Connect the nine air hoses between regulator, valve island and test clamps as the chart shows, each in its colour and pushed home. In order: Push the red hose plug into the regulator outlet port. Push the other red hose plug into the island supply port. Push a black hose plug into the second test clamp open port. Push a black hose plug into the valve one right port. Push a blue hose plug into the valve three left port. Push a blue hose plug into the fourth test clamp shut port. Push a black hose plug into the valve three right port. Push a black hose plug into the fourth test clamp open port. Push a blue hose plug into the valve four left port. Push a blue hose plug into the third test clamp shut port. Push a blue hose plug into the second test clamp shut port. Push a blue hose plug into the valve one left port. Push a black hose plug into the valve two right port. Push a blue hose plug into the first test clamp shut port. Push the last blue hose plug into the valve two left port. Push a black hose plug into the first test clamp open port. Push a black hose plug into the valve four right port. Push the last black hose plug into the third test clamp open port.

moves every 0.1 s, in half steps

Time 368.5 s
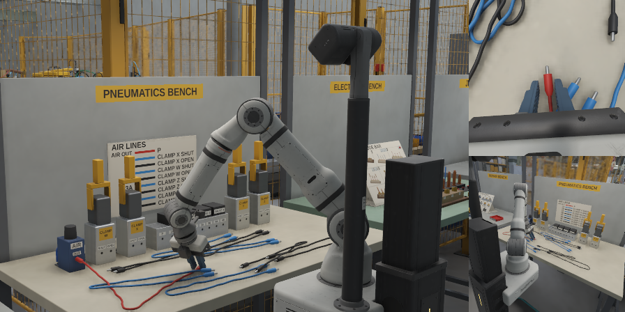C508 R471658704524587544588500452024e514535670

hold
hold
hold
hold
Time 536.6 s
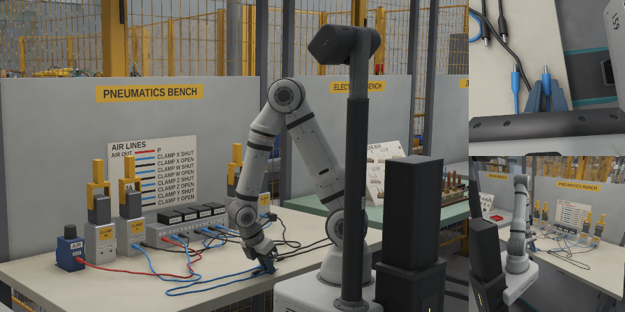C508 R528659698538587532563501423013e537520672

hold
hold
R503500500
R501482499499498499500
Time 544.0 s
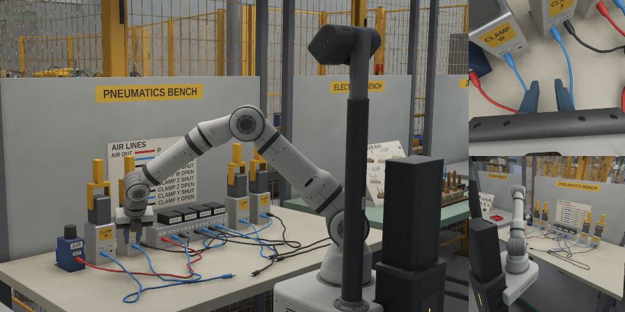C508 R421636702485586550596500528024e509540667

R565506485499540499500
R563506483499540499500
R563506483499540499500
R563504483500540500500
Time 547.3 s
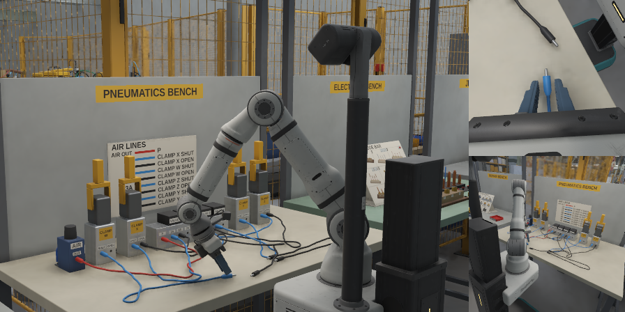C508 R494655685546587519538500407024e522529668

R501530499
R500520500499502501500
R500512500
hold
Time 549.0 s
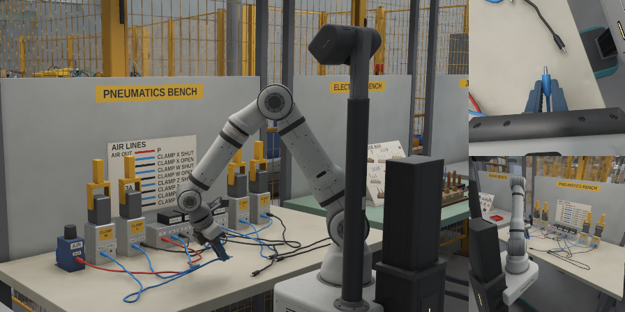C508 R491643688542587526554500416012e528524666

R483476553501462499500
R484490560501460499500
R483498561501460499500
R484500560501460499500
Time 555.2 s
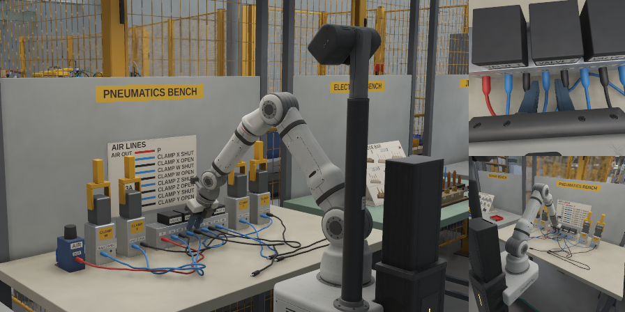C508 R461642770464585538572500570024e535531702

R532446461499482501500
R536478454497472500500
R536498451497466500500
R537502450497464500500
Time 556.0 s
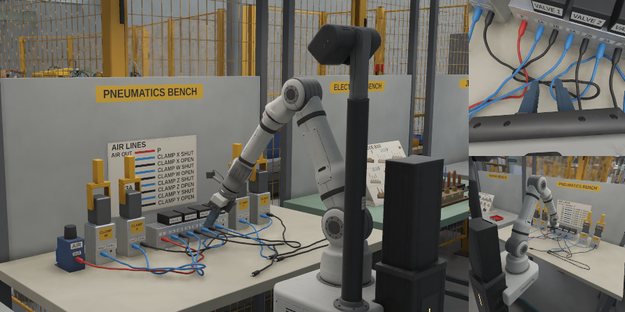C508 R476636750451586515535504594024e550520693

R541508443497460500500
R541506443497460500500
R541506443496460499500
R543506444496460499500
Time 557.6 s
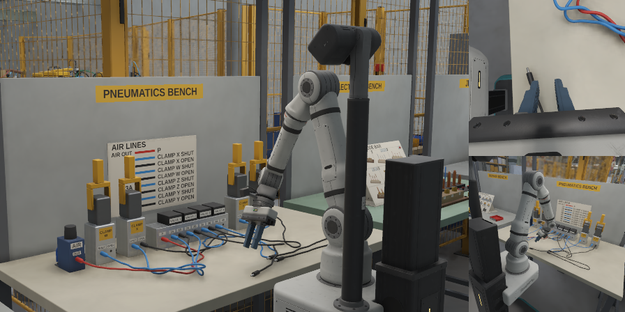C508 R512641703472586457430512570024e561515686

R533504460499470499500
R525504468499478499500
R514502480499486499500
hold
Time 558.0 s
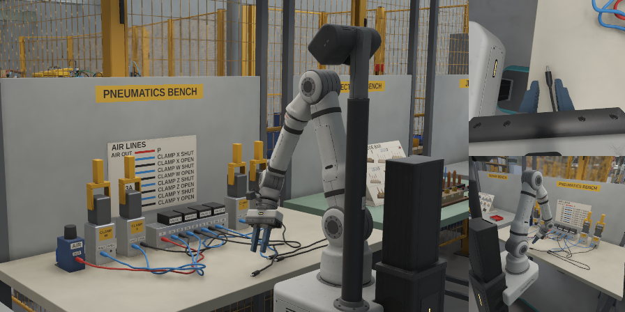C508 R518642696481586452419514557024e561515684

hold
hold
R499512496503494503500
R498524490506488508500
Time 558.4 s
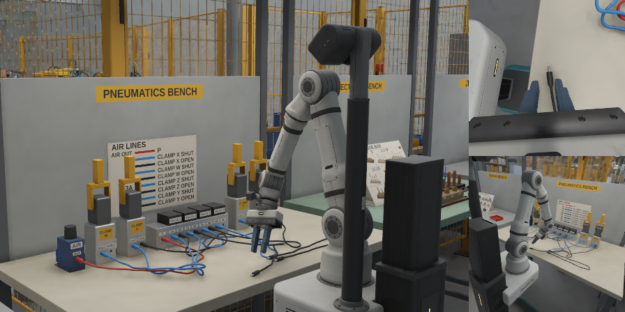C508 R518643696481586452418513555024e561515685

R495538485509482514500
R495546485510478515500
R497552486509482511500
R498552493504490507500
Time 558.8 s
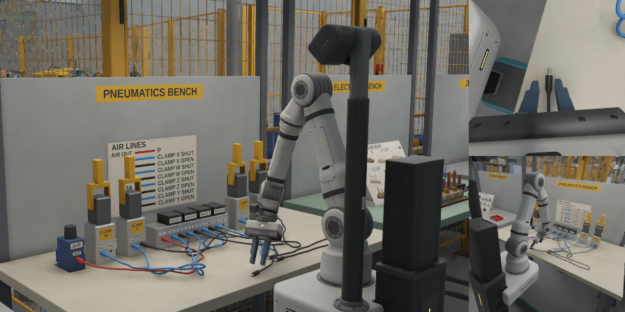C508 R517652693479587455410502544024e555517690

R500542497501496504500
R500528500
R500514500
hold
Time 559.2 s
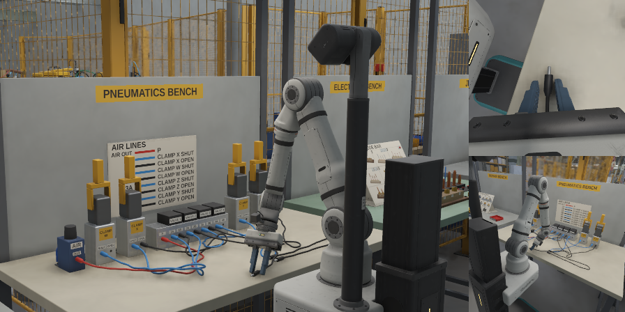C508 R517658692479587455410500543024e550520695

hold
R500504500501500499476
hold
R500504500500500500500
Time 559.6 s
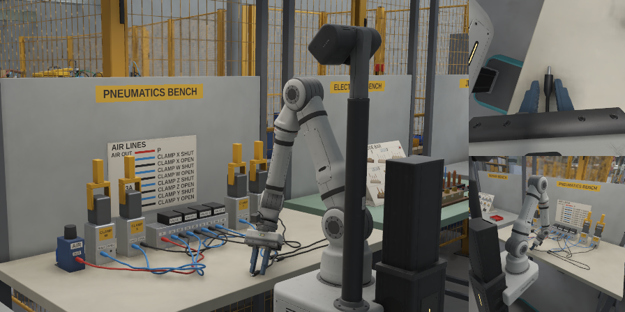C508 R517658692479587455409500543018e550520695

hold
R500504497
hold
R499500499
R500482500500504500500
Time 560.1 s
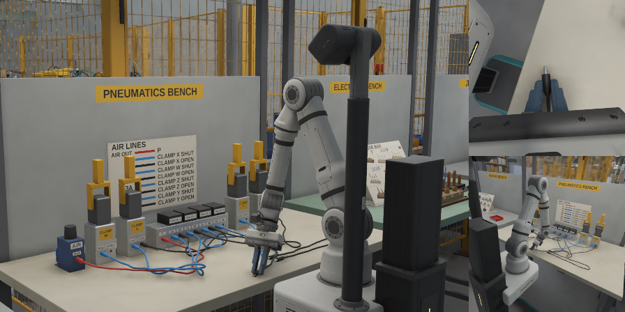C508 R517658692479587455409500543012e551520695

R499458504500510500500
R492430509500520500500
R478418512500528500500
R455436512500534500500
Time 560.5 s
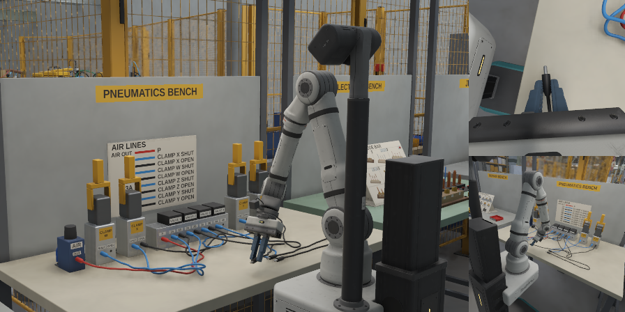C508 R515646694473587458416500554012e561514684

R435466510500538500500
R421488510501540499500
R415496510503540497500
R417500509503540497500
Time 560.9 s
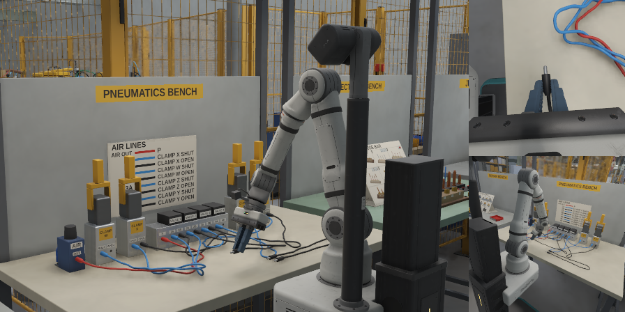C508 R500641696464588468434500575012e560514679

R417500509504540496500
R417500509504540496500
R417500509506540494500
R417500509503540494500
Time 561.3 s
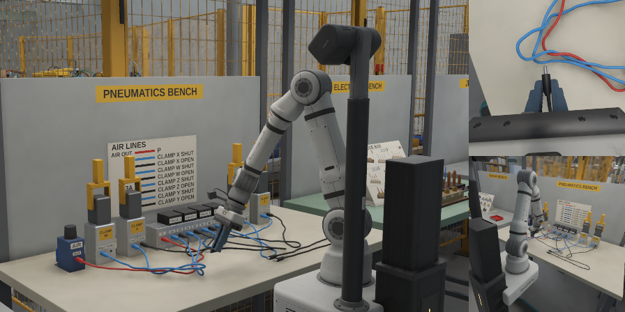C508 R482641697461590481458500591012e553515678

R417498509503538494500
R418498510503538494500
R417500509503540494500
R417500509501542496500
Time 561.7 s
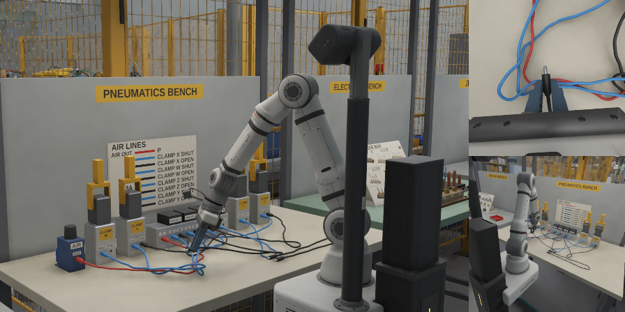C508 R465641699462592494484500599012e544518677

R417498509501542499500
R417498509500540500500
R417498509500540500500
R417500509499540501500
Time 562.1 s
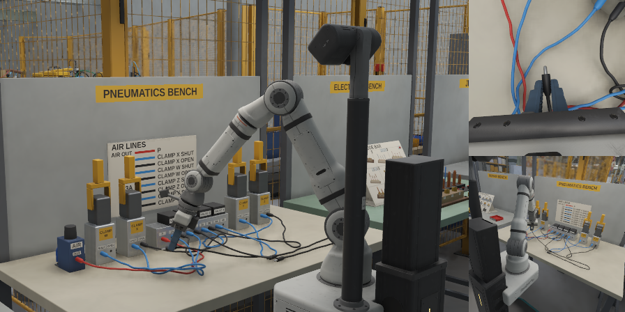C508 R448641701463593505513500599012e533523677

R417498509500542503500
R418498507503540506500
R420498508503540508500
R421500507504540513500
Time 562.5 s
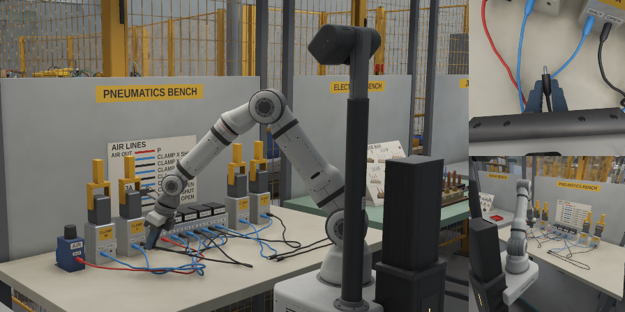C508 R430641703463591517541500591012e522529675

R422500508507538513500
R425504511507536513500
R430512515507536510500
R441530526504532507500
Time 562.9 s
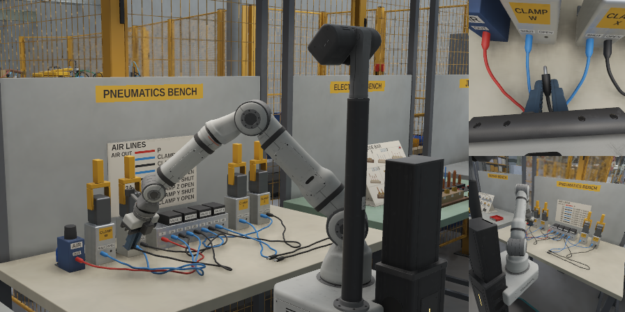C508 R415642705463587531563500577012e512538674

R451544533504524504500
R464538535501516501500
R474524527
R486508514499504501500
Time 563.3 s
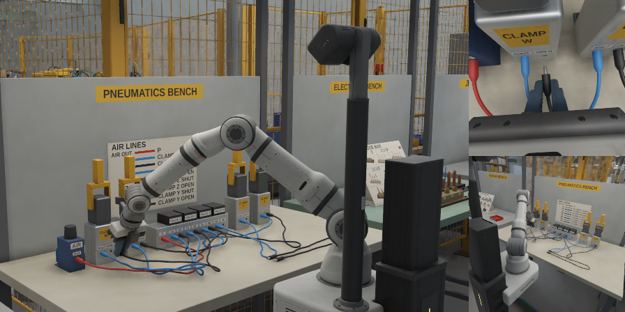C508 R406650711466586537573500569012e503548676

R497502506
hold
hold
hold
R500500500
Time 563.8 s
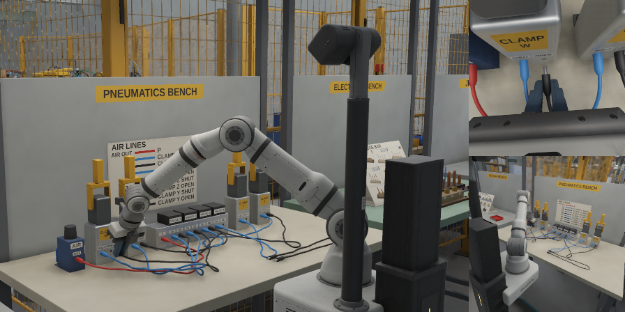C508 R406650712466586537573500568012e502548676

R493500507
R485500516
R481500520
R485498516
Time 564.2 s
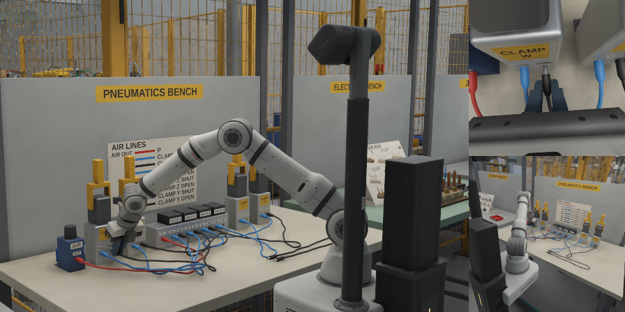C508 R403650715466587537573500568012e501550677

R492498509
hold
hold
hold
R492498511
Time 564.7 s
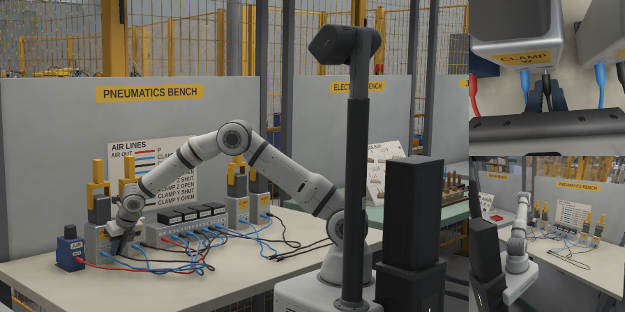C508 R403650715466587536573500568012e501551678

R486500517
R483500520
R482500522
R482500522
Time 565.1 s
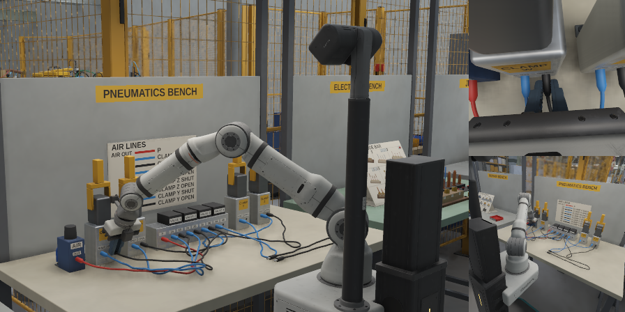C508 R401650717467587536573500568013e499553679

hold
hold
R493500510
R497500506
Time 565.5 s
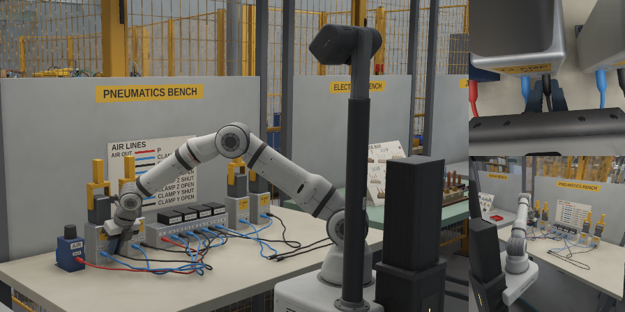C508 R401650717467587535573500568012e499553679

R501500501
R504498499
R506498497503502500500
hold
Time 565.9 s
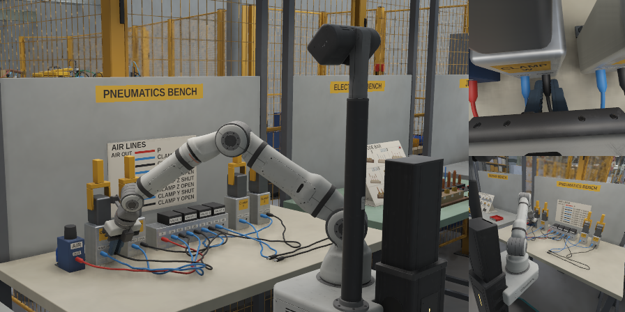C508 R401650717466586537573500568012e500552679

hold
R506498497500500500512
hold
hold
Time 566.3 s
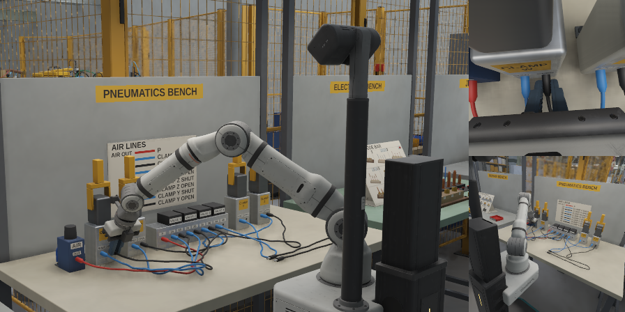C508 R401650717465586537573500568016e500552678

hold
R501496499
R504482496
R508460491
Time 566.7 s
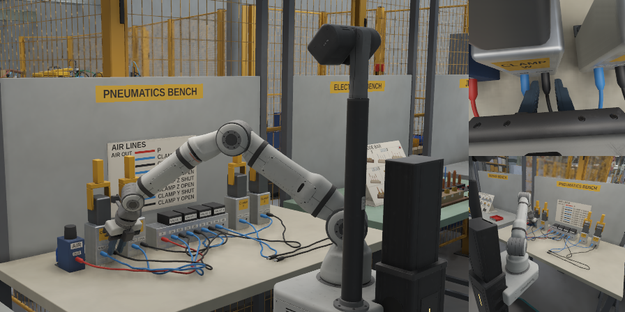C508 R402649716466586537573500568024e501551678

R518436487500498500500
R532426487499494499500
R564440495499484499500
R588466504500472500500
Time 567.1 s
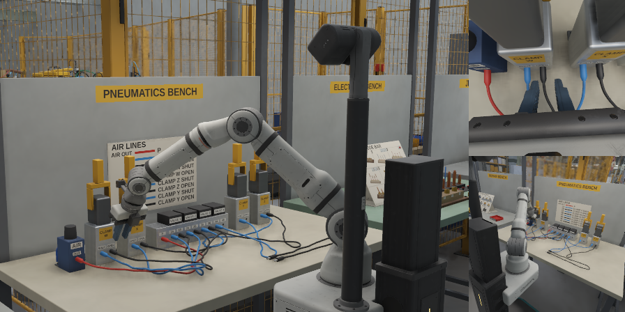C508 R409636714464587535569500572024e510540676

R602486512500466500500
R605494515500464500500
R602500515500466500500
R599500515500466500500
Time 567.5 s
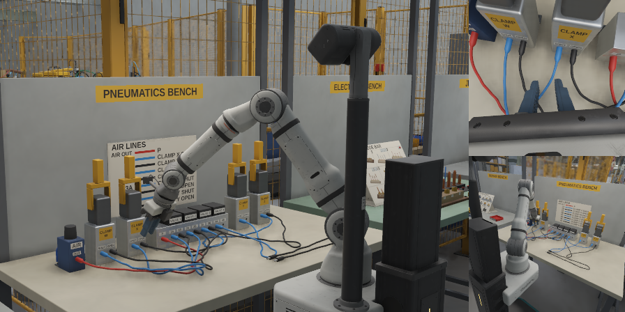C508 R431634717456586525549500587024e527527679

R584500511499472499500
R565500510500478497500
R554500508501480499500
R551500508500480500500
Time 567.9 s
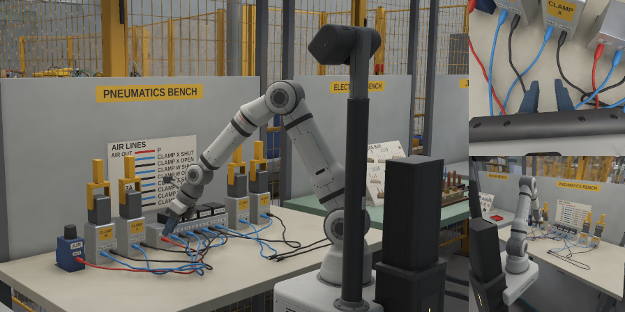C508 R445634719452586517533500594024e537522681

R554498508500482500500
R554500508500482497500
R554502508500480497500
R558502509500480500500
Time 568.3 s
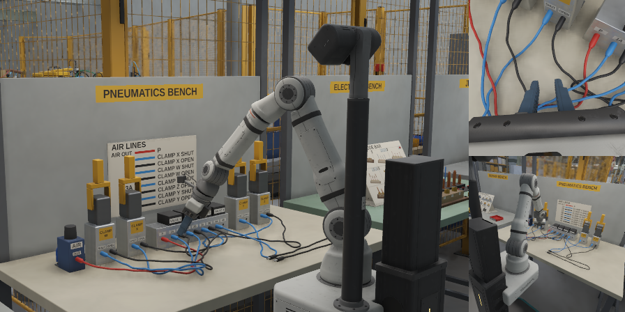C508 R457634721451587510520500598024e544519682

R574500510500474500500
R594500513500468500500
R605500515499464499500
R608500515499462499500
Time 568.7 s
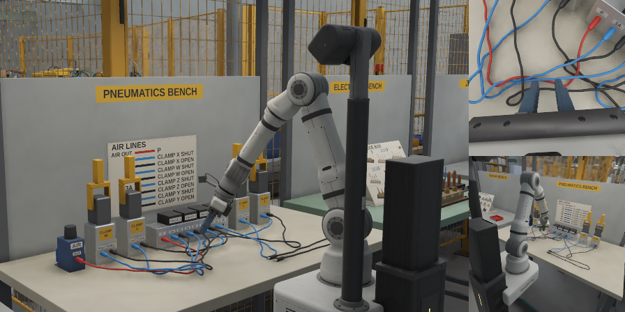C508 R475634723449586500499500600024e554516683

R608500515500460500500
R609502514500462500500
R611502515501462499500
R611502515500462497500
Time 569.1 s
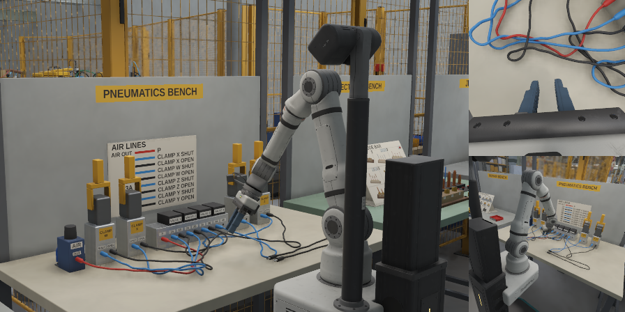C508 R497634727451586486473500596024e563514685

R611500515500460497500
R611502515500460497500
R611502515500460497500
R609502516500462497500
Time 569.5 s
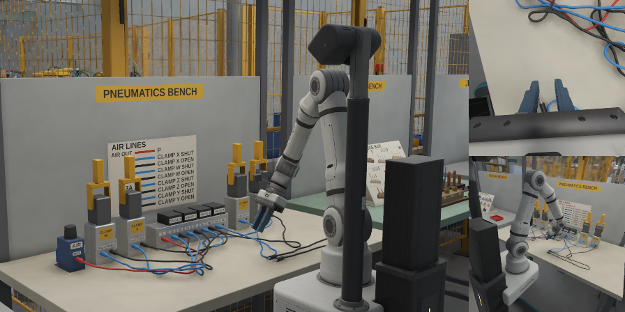C508 R520634730457586474447499585024e569514688

R604502517500464497500
R594502513500468497500
R572502509500474497500
R551500508500482497500
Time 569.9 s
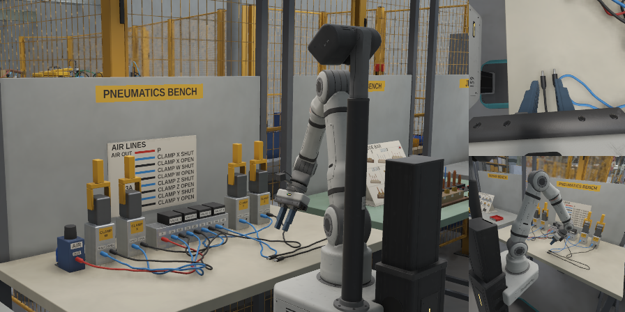C508 R539634732464586465430499571024e573515692

R527500507500490497500
hold
hold
R500500500500500500500
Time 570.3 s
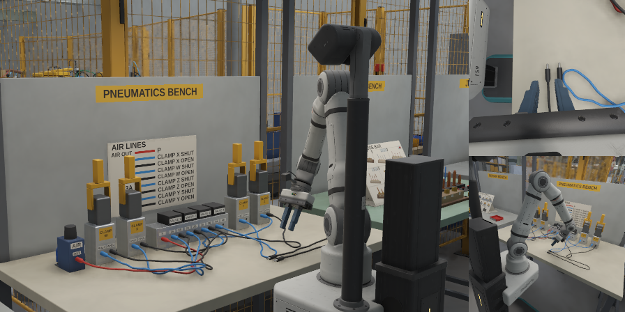C508 R542634733466587464427500568024e574515692

hold
hold
R496520493500502500500
R491538489500504500500
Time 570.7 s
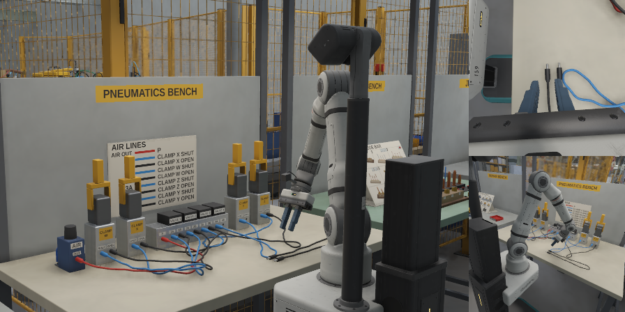C508 R542635733465587464427500569024e574515693

R490544487500506500500
R491536489500506500500
R494520492
hold
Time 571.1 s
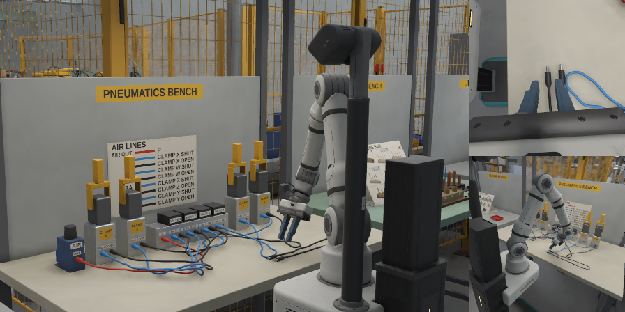C508 R540643731464586465430500571024e572517698

R500500500
hold
R500502500
R497514494
R493530490500502500500
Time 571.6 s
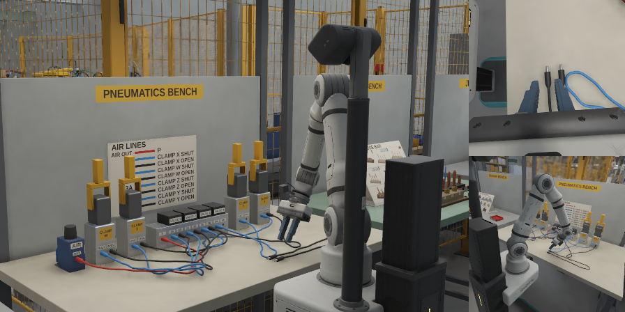C508 R540644730464586465430500571024e572517698

R490546487
R490556487501502499500
R494552489
R499540496
